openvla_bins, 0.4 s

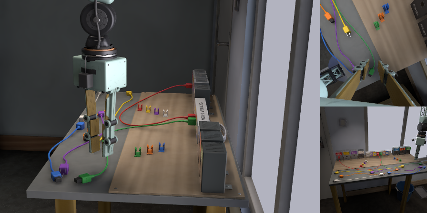R -159 104 1263, -2 96 27, 80 18 -57, 36. Base. Camera 1330, 3 -96 -27

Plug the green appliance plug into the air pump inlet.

109 148 106 127 173 141 52 128 128 128
